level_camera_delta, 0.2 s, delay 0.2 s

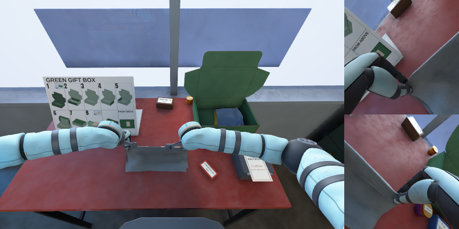R 51 589 342, 0 99 -16, 0 16 99, 0, tips 12 37 105, 13 49 106, 5 38 53. L -189 588 346, 1 99 -16, 1 -16 -99, 0, tips 12 -29 105, 14 -41 105, 5 -38 53. Base. Head 0 45. Camera 1469, 0 74 68, 100 0 0

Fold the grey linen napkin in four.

R500525528489500500500t502512496i502486495m500500500 L500524528490500500501t502488496i502512495m500500500 B500500500 E500500
